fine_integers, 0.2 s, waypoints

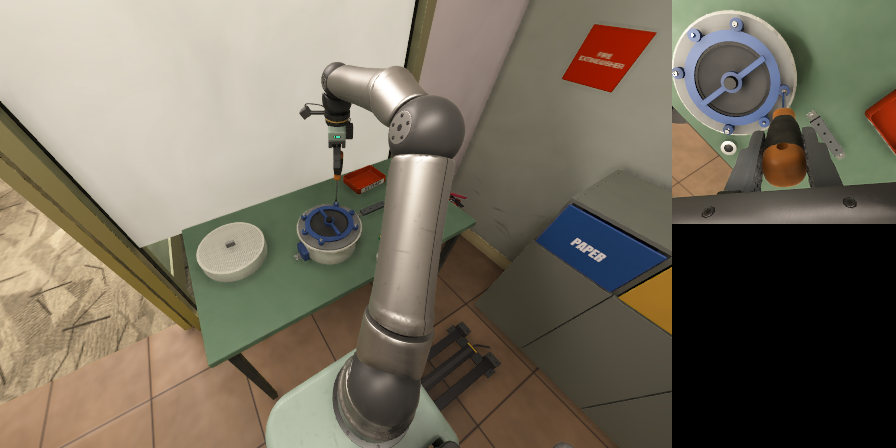R 576 -229 301, 0 0 -100, 86 -51 0, 31. Base. Camera 1 110 723, 59 -34 -73, -50 -86 0
57608,-22878,30058,27265,15573,21,3087,0,0,0

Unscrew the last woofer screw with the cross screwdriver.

57586,-22753,30019,30328,8112,9,2116,0,-1,0
